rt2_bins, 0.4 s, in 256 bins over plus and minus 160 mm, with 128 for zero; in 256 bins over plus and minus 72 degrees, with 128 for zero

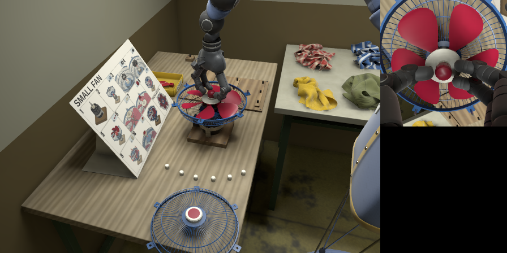R 661 -110 167, 0 1 -100, 88 -47 0, 31, tips 0 -28 158, 15 26 160, -15 26 160. Base. Camera 316 779 782, 34 -70 -62, -91 -41 -4

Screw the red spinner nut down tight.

0 127 129 129 128 128 129 202 128 128 128 128 128 128 128 128 128 128 128 128
